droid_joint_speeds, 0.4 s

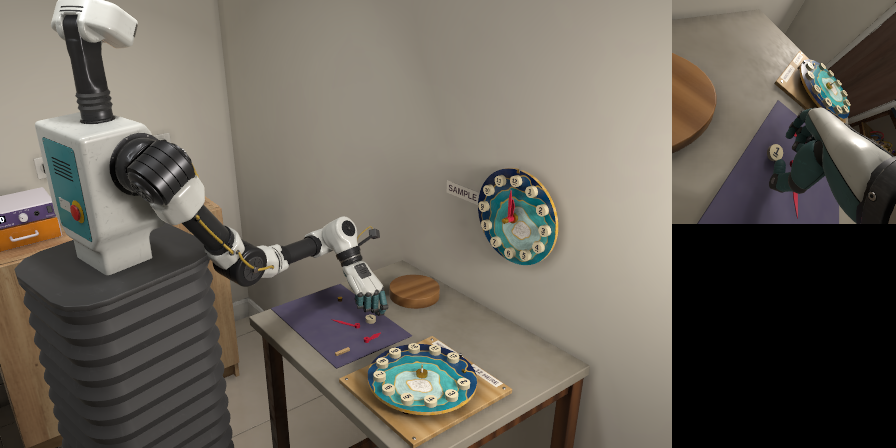R joints 29 -6 55 -41 -93 105, 496 -282 832, 0 1 -100, -17 -98 -1, 22, tips 17 21 107, 17 73 108, 6 43 74, -10 40 66, -21 39 59. Torso joints 440. Base. Camera -584 -1231 1729, 65 64 -41, 69 -72 -4

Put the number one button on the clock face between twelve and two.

[0.01, 0.00, -0.13, 0.00, 0.08, 0.07, 0.76, 0.000, 0.000, 0.000, 0.000, 0.000, 0.000, 0.000, 0.000, 0.000, 0.000, 0.000, 0.000, 0.000, 0.000, 0.000, 0.000, 0.000, 0.000, 0.000]
